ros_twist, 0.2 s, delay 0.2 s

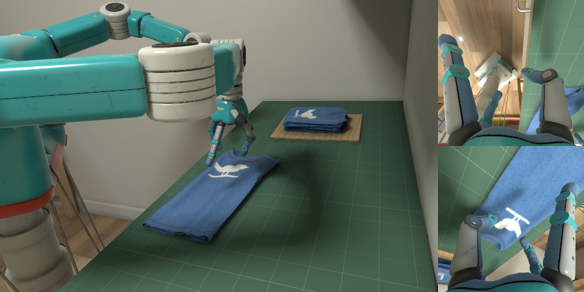R 501 -103 91, -3 11 -99, -62 78 10, 50, tips 0 -32 123, 92 0 112, 0 32 123, -96 0 108. L 522 205 93, -8 -5 -100, 100 2 -8, 50, tips 0 32 123, 95 0 110, 0 -32 123, -96 0 109. Base. Camera 267 -801 393, 26 89 -37, 94 -32 -11

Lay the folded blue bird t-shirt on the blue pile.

right_twist: {linear: {x: 0.001, y: -0.047, z: -0.011}, angular: {x: -0.03, y: 0.05, z: -0.66}}
right_gripper: {position: 0.050}
right_thumb: {thumb_x: 0.000, thumb_y: 0.000, thumb_z: 0.000}
right_index: {index_x: 0.000, index_y: 0.000, index_z: 0.000}
right_middle: {middle_x: 0.000, middle_y: 0.000, middle_z: 0.000}
right_ring: {ring_x: 0.000, ring_y: 0.000, ring_z: 0.000}
left_twist: {linear: {x: -0.054, y: -0.083, z: -0.002}, angular: {x: 0.04, y: -0.04, z: 0.31}}
left_gripper: {position: 0.050}
left_thumb: {thumb_x: 0.000, thumb_y: 0.000, thumb_z: 0.000}
left_index: {index_x: 0.000, index_y: 0.000, index_z: 0.000}
left_middle: {middle_x: 0.000, middle_y: 0.000, middle_z: 0.000}
left_ring: {ring_x: 0.000, ring_y: 0.000, ring_z: 0.000}
cmd_vel: {linear: {x: 0.000, y: 0.000}, angular: {z: 0.00}}
